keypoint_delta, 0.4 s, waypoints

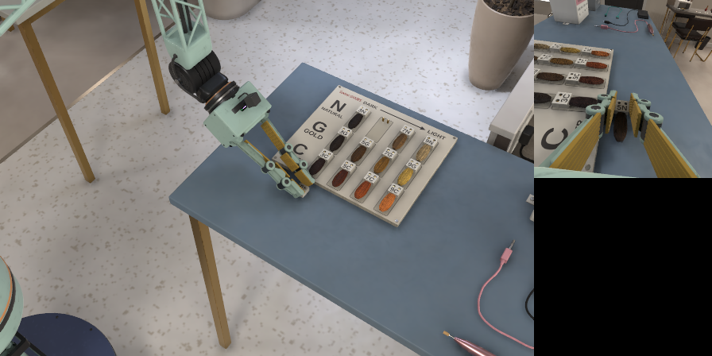R 35 1054 818, 65 54 -53, -63 0 -78, 26. Camera 1082, -3 78 62, 100 3 0

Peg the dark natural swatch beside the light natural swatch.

R499500498485499482518499522
